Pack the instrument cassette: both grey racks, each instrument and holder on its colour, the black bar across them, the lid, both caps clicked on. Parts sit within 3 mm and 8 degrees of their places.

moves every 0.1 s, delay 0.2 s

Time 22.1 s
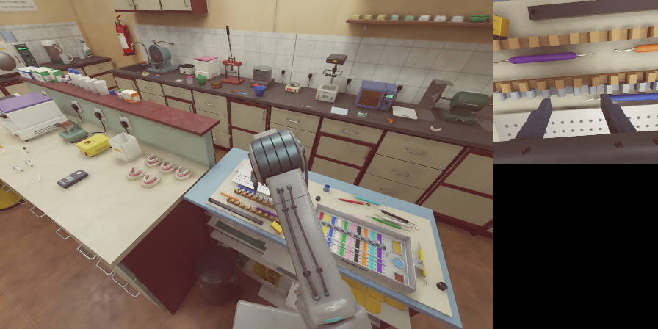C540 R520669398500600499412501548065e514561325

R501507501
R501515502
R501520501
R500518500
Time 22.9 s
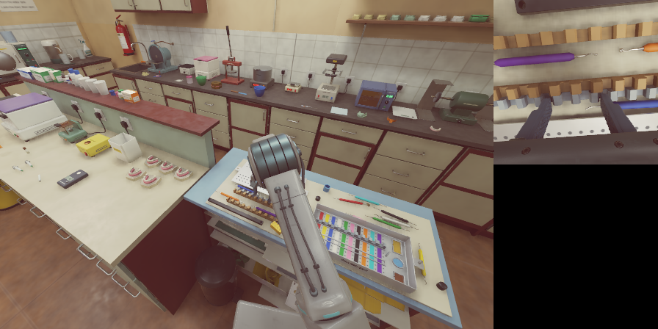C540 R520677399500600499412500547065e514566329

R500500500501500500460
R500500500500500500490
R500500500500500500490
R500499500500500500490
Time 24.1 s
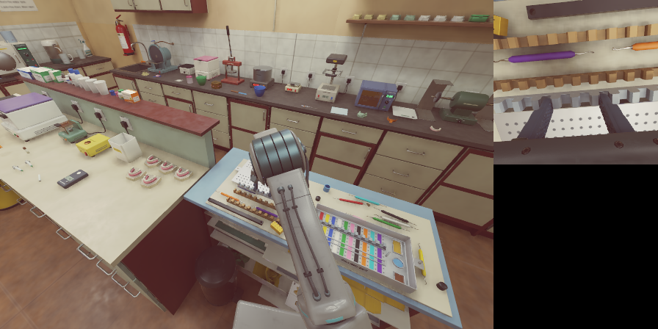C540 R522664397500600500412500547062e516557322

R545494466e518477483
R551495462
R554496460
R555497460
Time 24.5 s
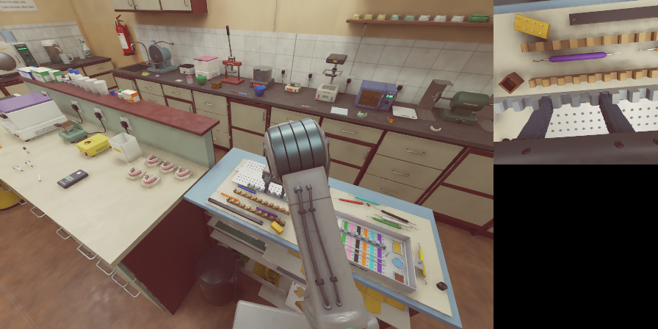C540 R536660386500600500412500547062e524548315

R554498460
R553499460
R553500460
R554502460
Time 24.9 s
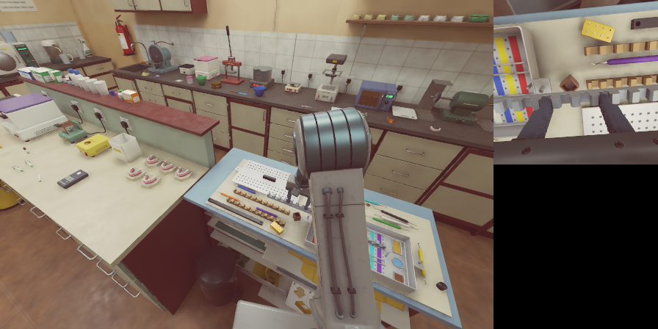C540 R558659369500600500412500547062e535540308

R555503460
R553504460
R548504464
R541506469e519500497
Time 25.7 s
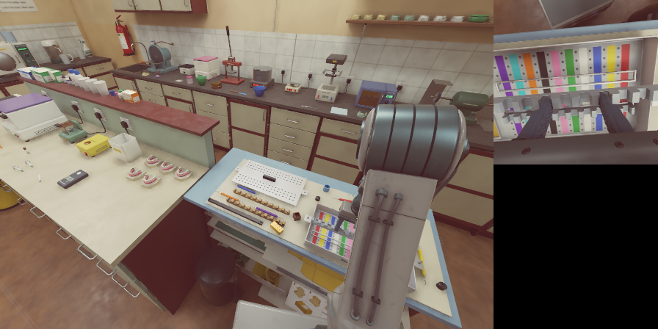C540 R595664341500600500412500547062e554538304

R500521500
R500514500
hold
R500502500
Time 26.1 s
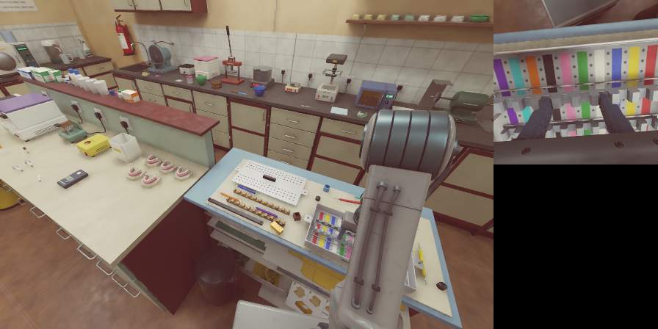C540 R597674340500600500412500547062e558543310

hold
hold
R500499500
hold
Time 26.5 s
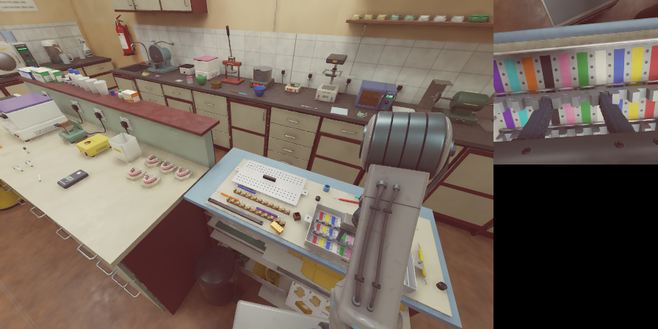C540 R597675340500600500412500547062e558543310

hold
R500499500
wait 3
R500502500
R499504500
R499506500
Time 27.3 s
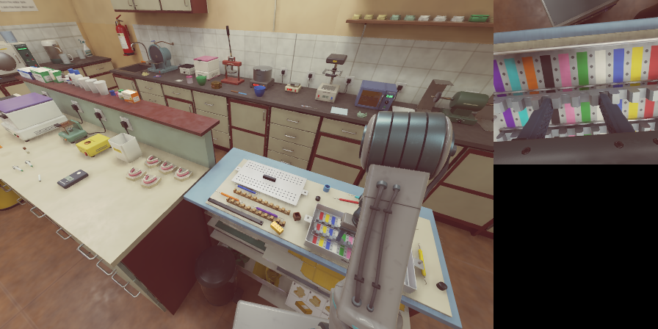C540 R597674340500600500412500547062e558543310

R500506500
R500504500
R500502500
hold
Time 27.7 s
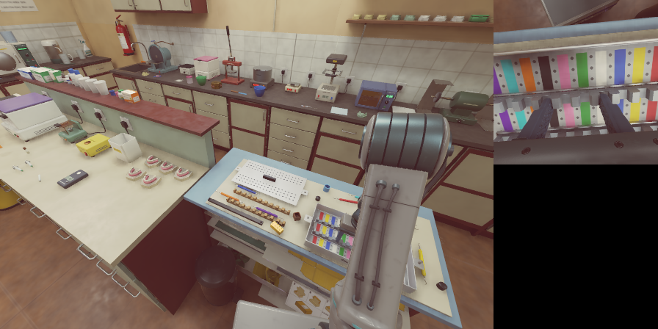C540 R597677340500600500412500547062e559544311

hold
R500501500
hold
R500501500500500500510
R500501500500500500503
R500497500
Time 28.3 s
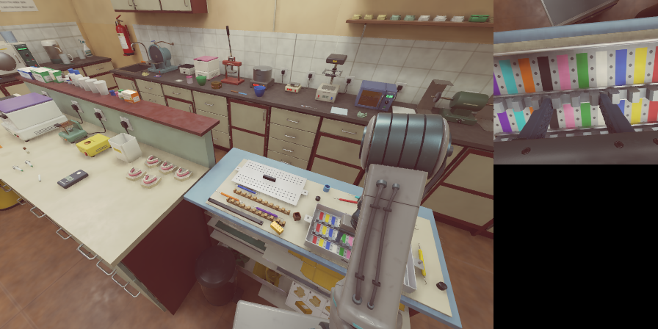C540 R597677340500600500412500547065e559544311

R500490500
R504481499
R511472497
R523470494
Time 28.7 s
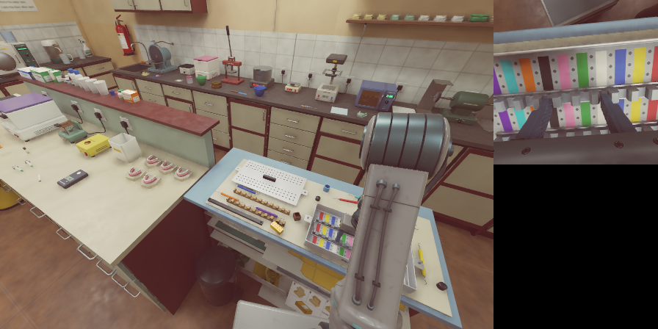C540 R597675340500600500412500547065e558542309

R534474491
R545482489500500500460
R554489487500500500460
R559494485500500500467
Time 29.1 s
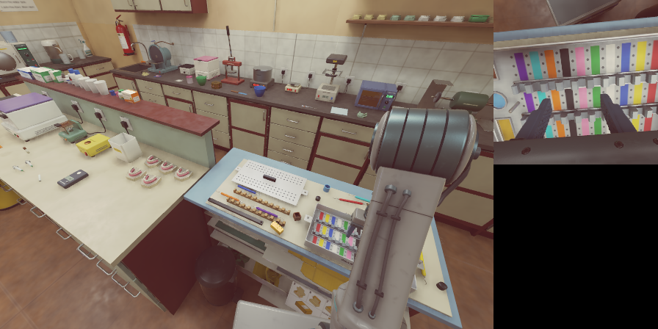C540 R607664337500600500412500547065e561539303

R560498485e531513505
R560501485e532516506
R559504485e535518506
R556505486e535519503
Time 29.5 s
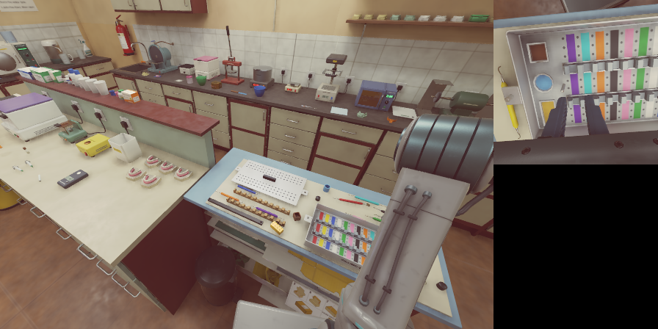C540 R630661331500600500412500547024e573544305

R550506488e532518502
R540511490e528519502
R530518492e525518504
R518522495e519516504
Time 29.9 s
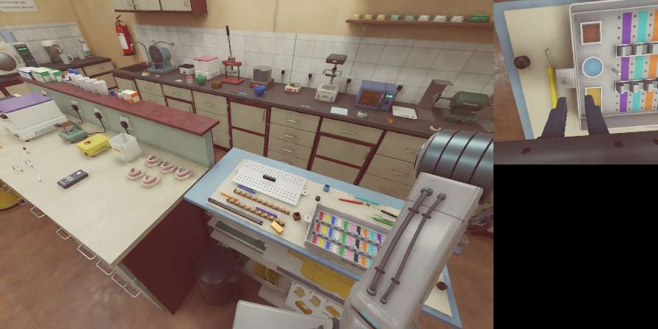C540 R652663326500600500412500547024e587552306

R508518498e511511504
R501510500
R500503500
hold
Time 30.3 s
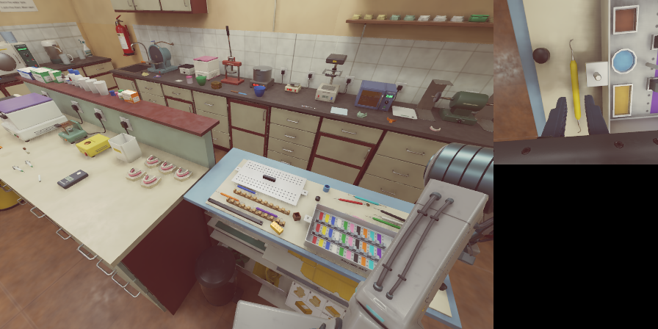C540 R658671324500600500412500547024e592557307

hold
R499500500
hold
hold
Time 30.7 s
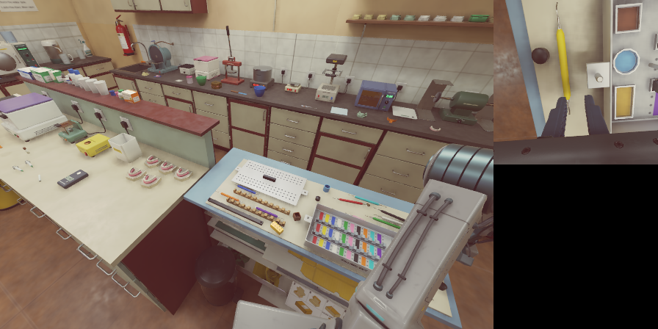C540 R658671324500600500412500547024e592557307

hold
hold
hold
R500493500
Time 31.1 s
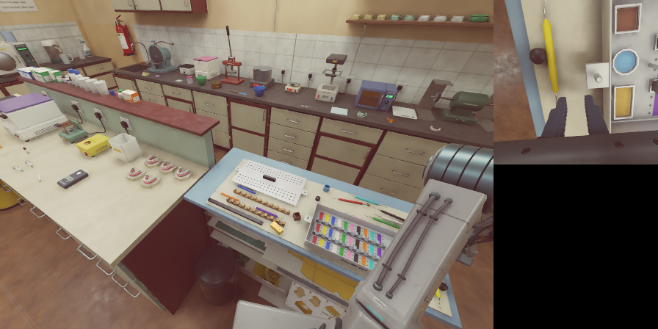C540 R658671324500600500412500547024e592557307

R500488500500501500500
R500489499501505500500
R500495497500510500500
R500499493500518500500
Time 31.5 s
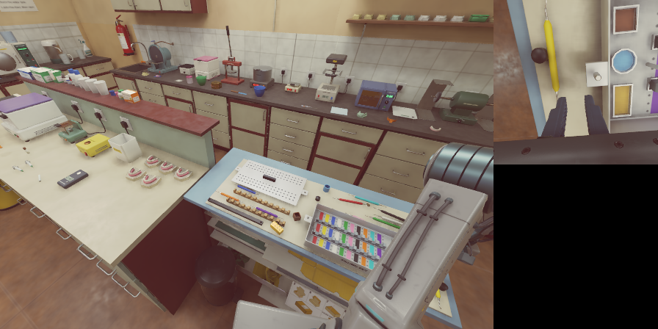C540 R658668324500600500412500548024e591555306

R500499491500524500540
R500498489500530500540
R501498488500534500540
R500500487500537500540
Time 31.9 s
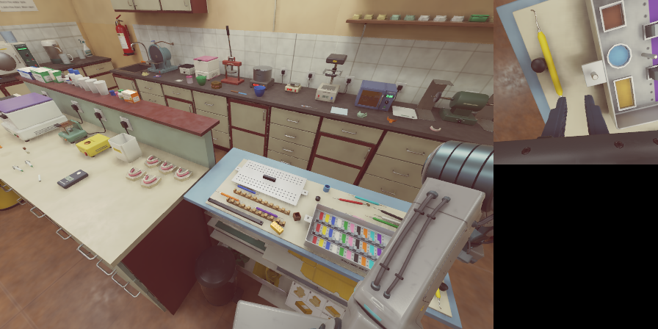C540 R658668321500600500428500570041e590555307

R500500487500537500540
R500500487500537500516
R500500487500537500500e496505509
R500501487500537500500e496506510
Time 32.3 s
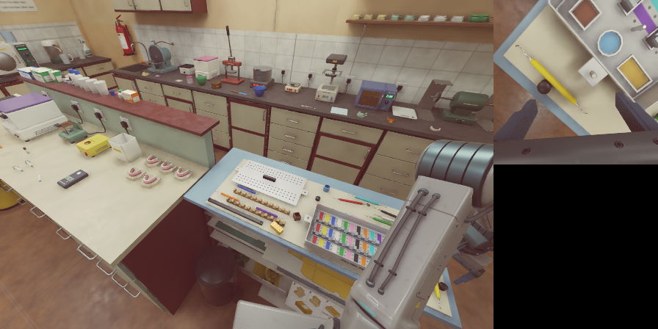C540 R658667316501600500472500596110e588555309

R501501488500536500500
R500504489500532501500
R500507490500528500500
R500509492500521500500
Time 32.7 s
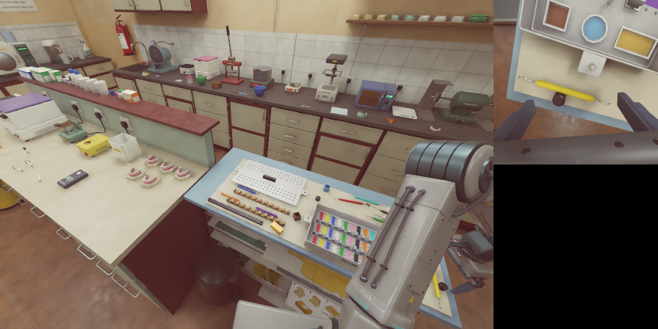C540 R658668311501600500522500597110e587558313

R500510495500515500500
R500507497500508500500
hold
hold
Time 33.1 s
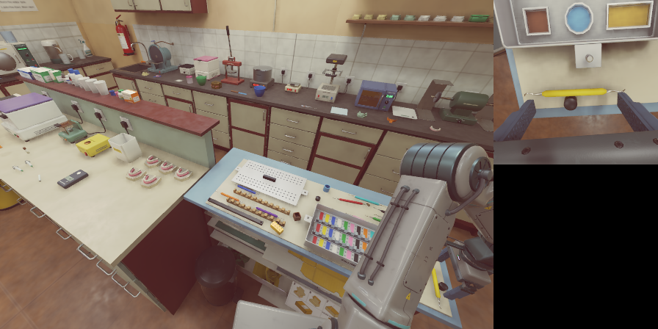C540 R658671308500600500548500588110e588560315

hold
hold
R500505500
R499510500
R499515500
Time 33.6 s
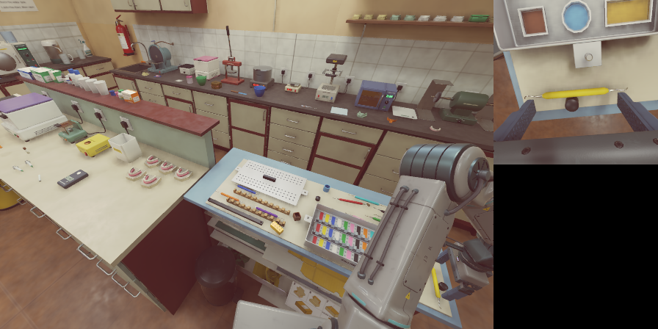C540 R658672308500600500549500587110e588560315

R500516500
R500513499
R501509499
R500505500
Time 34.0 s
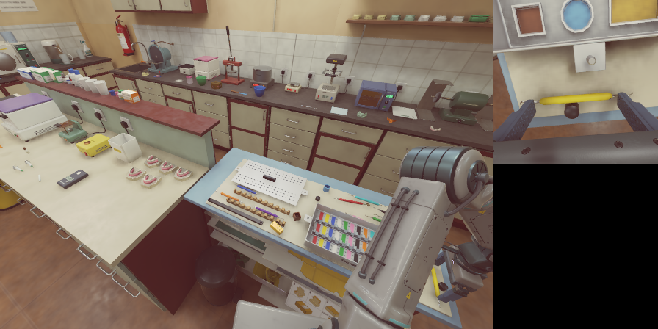C540 R658678308500600500549500587110e591563315

hold
hold
R500503500500499500488
hold
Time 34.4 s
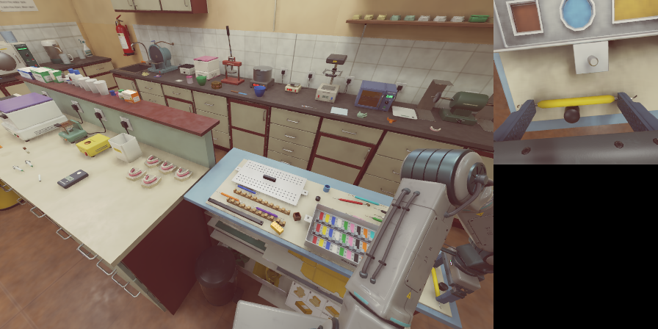C540 R658679308500600500549500587110e591564316

hold
hold
R499502501
R499496501501500500492
R499488501
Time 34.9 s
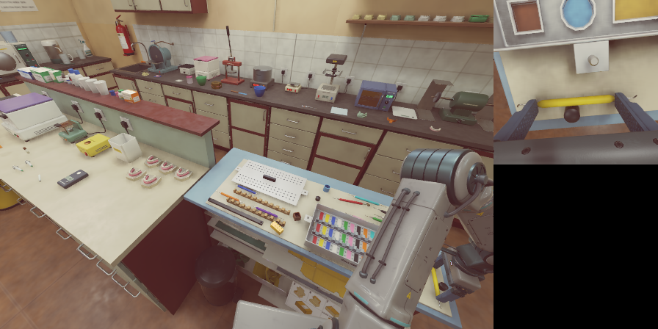C540 R658679308500600500548500588103e591564316

R500477500
R499469500
R493466504e480484498
R485467509
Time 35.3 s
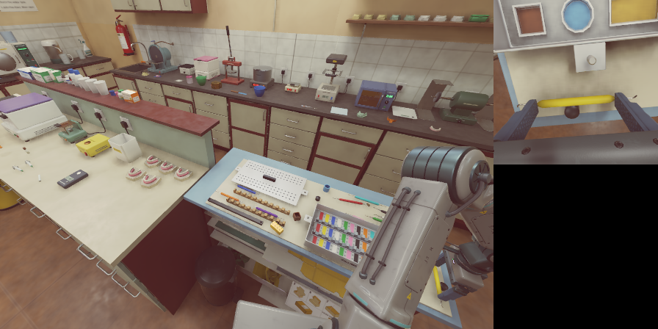C540 R658673308501600501548499588103e588559314

R474477516
R465488522
R455495527
R449496532
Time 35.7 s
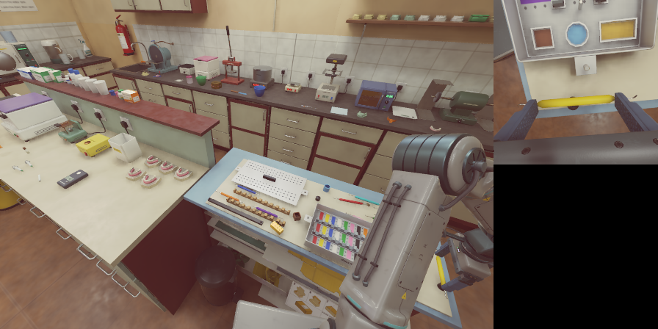C540 R651661312501600501548499587103e576552314

R446496533
R445497533
R446498533e458492501
R445499533
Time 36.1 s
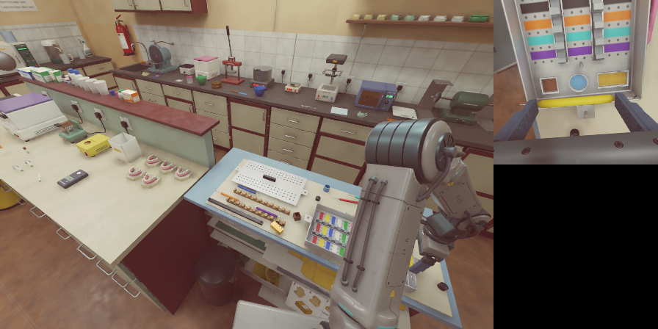C540 R631660325501600501548499587103e559546314

R446501533499499500500
R446503533
R446508533
R446515533
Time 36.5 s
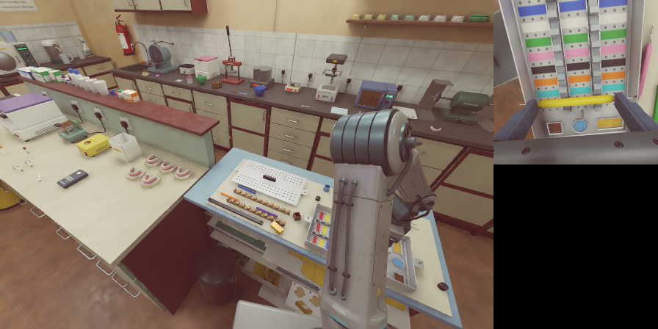C540 R609660339501600500548500588103e543545315

R451521529
R459524525
R469521519
R479515513e488509509
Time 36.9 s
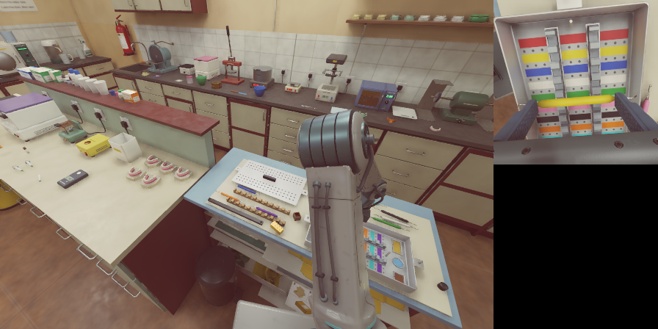C540 R588666351501600500548500588103e532548318

R489507507e493505505
Re498502501
hold
hold
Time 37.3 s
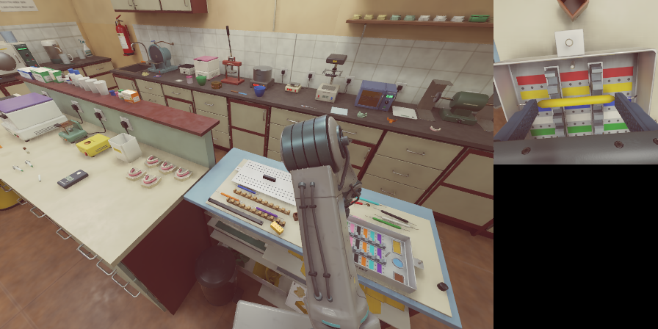C540 R581672356501600500548500588103e529551320

hold
R500504500
R500508500
R500509500
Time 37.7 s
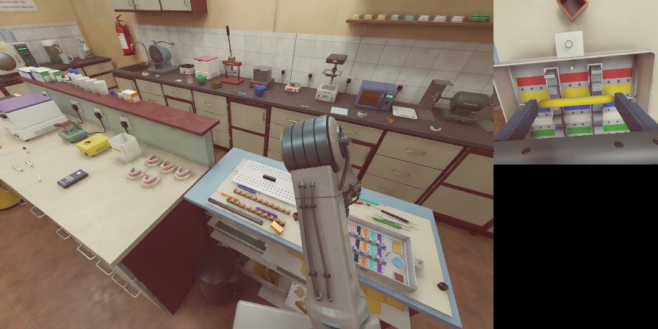C540 R581672356501600500548500588103e529551320

R500507500
R500505499
R500503500500499500510
hold
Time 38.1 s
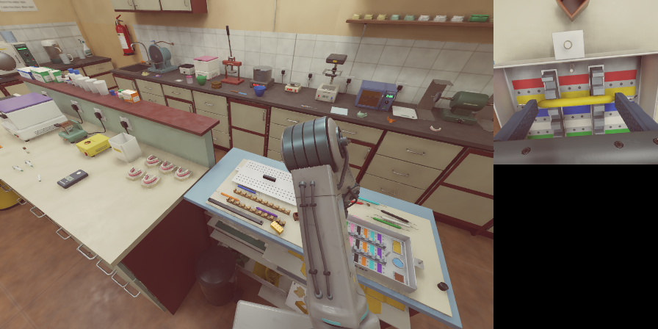C540 R581675356501600500548500588103e530552322

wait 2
R500499500
R500494500
R500487501
R502481507
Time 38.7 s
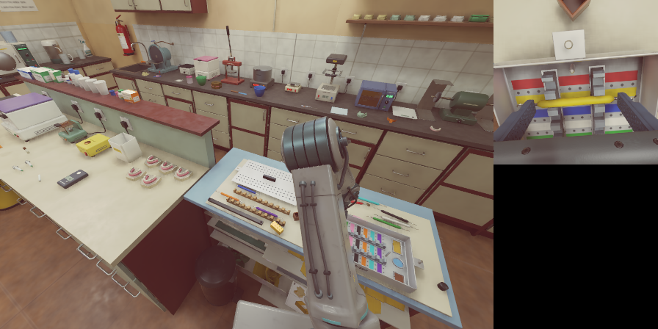C540 R581675356501600500547500588110e530552322

R505480515
R510485526
R513490536500500500460
R517494545500501500460
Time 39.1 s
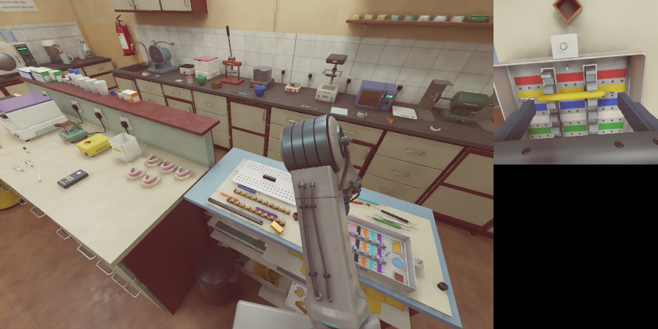C540 R582668360501600500547500588110e529551321

R518495552501500500460e509527527
R519498554501500500465
R519500555
R520502555
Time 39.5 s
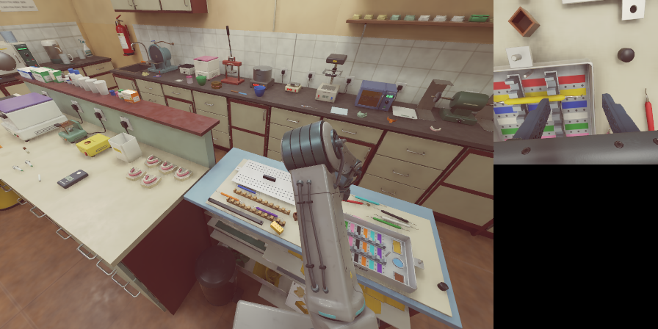C540 R589665379501600500547500588054e533562331

R520504554
R518509549
R515513542
R511514532
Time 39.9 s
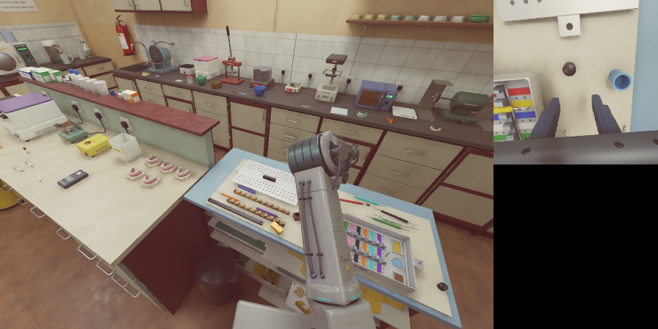C540 R597666400501600500547500588042e543577341

R508511522
R504506512
hold
hold
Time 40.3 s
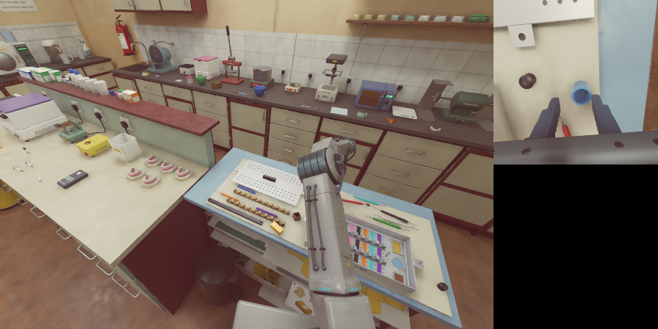C540 R601671412501600500547499588042e550587345

R500500500
R500500500500500501500
hold
hold
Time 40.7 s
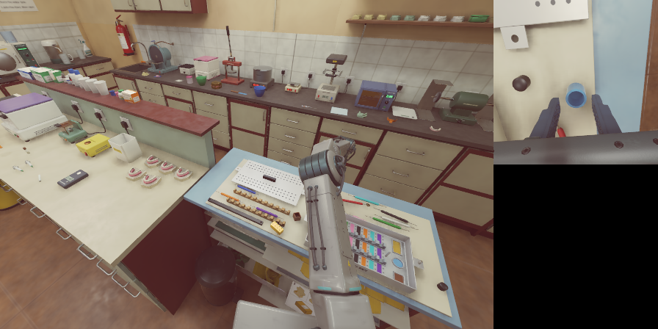C540 R601671413501600501547499588042e550588345

R500502500
R500505501
R500511501
R501515500
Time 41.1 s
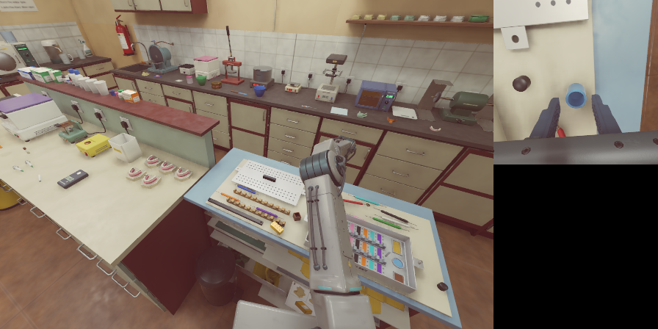C540 R601672413500600500547500588042e550588345

R501514499
R501509499
R500504500
R500502500500500500460
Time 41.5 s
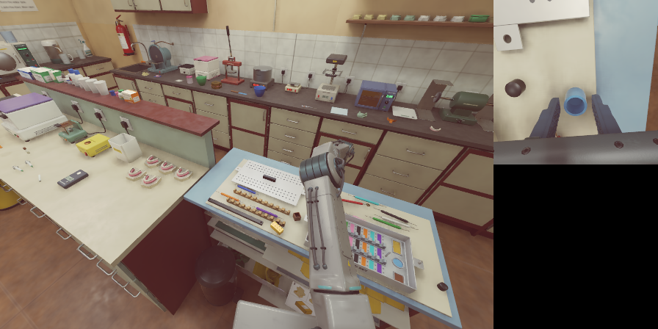C540 R601677413500600500547500588042e551591346

R500501500500500500460
R500500500500500500470
hold
R500499500
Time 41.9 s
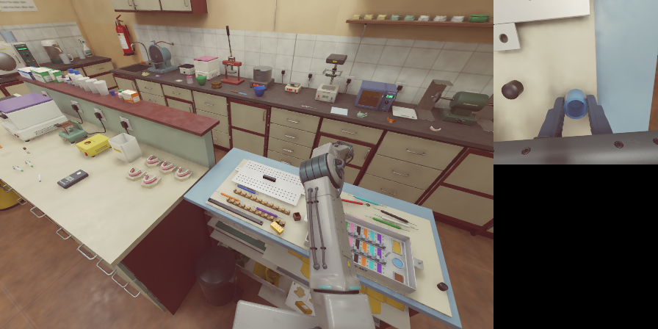C540 R601678413500600500547500588029e551591346

R500493500
R500485500
R500475500e495490496
R500471498
R503474492500501500500
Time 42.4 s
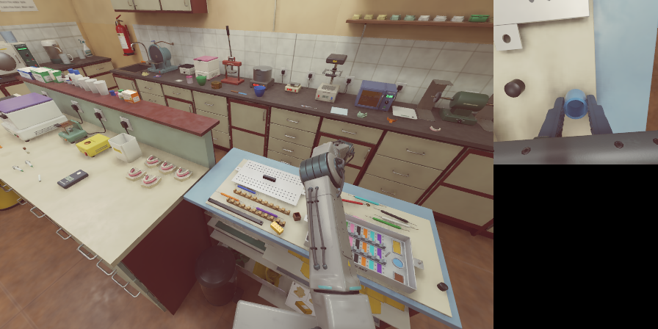C540 R601674413500600500547500588029e550588345

R507481483500503500500
R512489470500505500500
R516494460499507500500
R521495449499509500500
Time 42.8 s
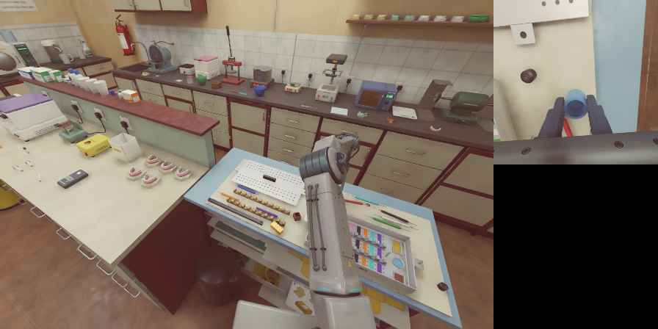C540 R603665408500600501550499587029e548580342

R524495442499510500500
R525495438500510500500
R525497437500510500500e502475484
R526498438499511500500
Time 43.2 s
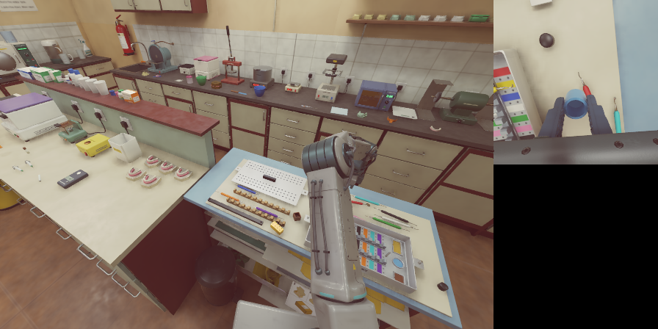C540 R611663387500600500560500580029e548568335

R525499438499511500500
R525501438499510500500
R525502438500510500500
R526503438500511500500
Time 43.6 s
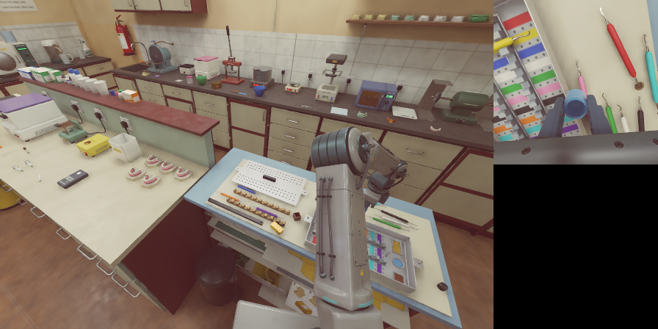C540 R621662362500600500571500570029e552560329

R525504439499511500500
R522505445499509500500
R519505453500508500500e518497492
R515506465500506499500
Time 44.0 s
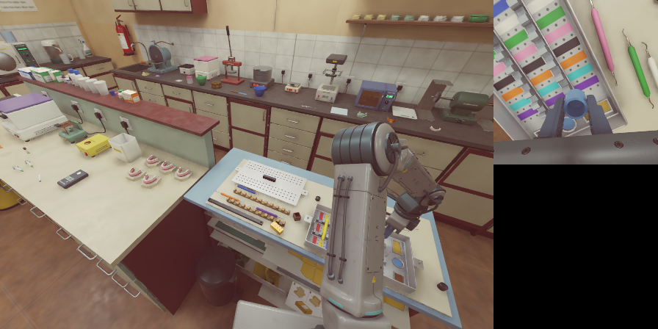C540 R631664337500600500581500559029e560555324

R510509475499504500500
R505516488499502500500
R502522495
R500520499
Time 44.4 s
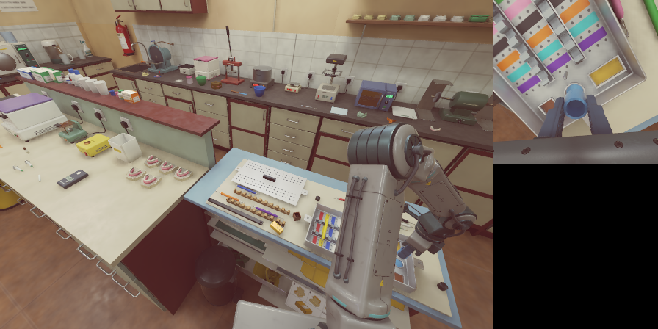C540 R636667324500600500585500553029e566556323

R499514500
R500507500
hold
hold
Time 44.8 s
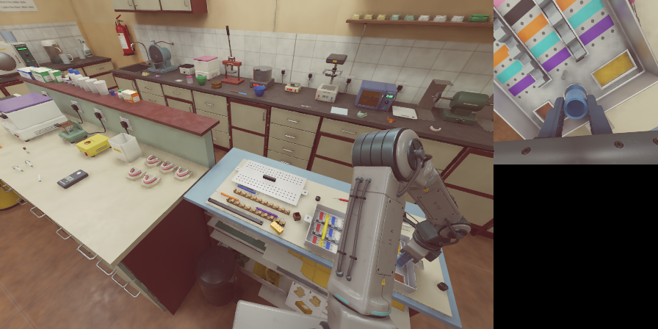C540 R636674323500600500585500553029e568559325

hold
R500501501
R500503501
R500505500
R500506499
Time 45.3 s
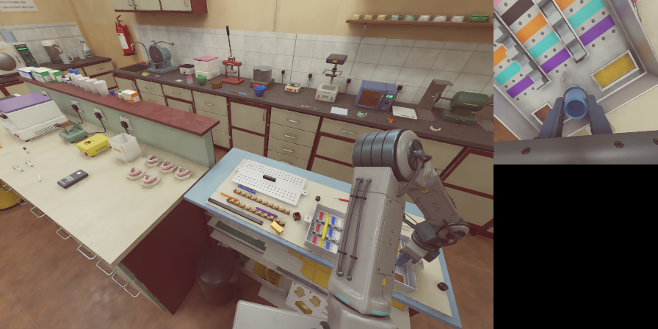C540 R636675324500600500585500553029e568560325

R500505499
R500503500
hold
hold
